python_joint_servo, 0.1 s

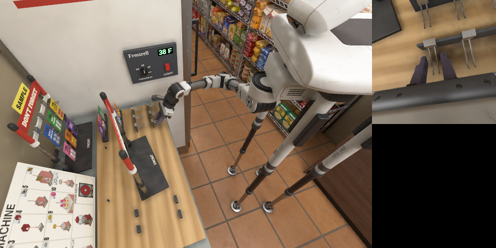R joints 75 68 -84 124 61 -76 23, 740 -46 923, 51 21 -83, 38 -93 0, 28. Torso joints 666. Base. Camera 529 583 1683, 5 -62 -78, -100 -6 -1
arm.servo_j([1.316, 1.180, -1.467, 2.168, 1.069, -1.329, 0.394])
arm.gripper.move(0.028)
torso.move(0.666)
base.move(0.000, 0.000, 0.000)

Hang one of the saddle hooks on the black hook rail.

arm.servo_j([1.311, 1.170, -1.479, 2.156, 1.053, -1.319, 0.389])
